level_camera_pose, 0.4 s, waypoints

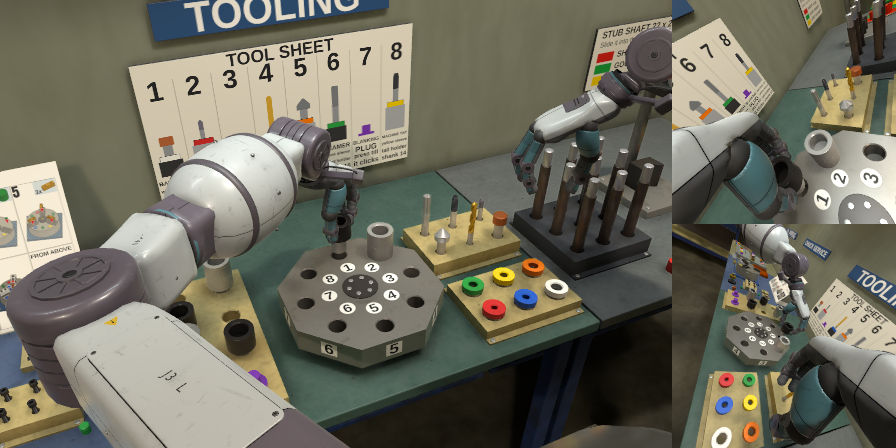R 359 522 855, -1 100 0, -98 -1 20, 45, tips 22 25 153, 34 91 155, 9 91 154. L -19 628 894, -1 100 0, -32 0 -95, 41, tips 21 -28 153, 34 -89 154, 9 -90 154. Base. Camera 766, -2 57 82, 100 4 0
R590631464499600500402499520045t500500500i500500500m500500500 L495657473499600500468500405041t500500500i500500500m500500500 B500500500

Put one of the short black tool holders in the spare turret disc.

R590630464499600500402499520046 L495662474499600500468500405026t503469491i498516496m500516495
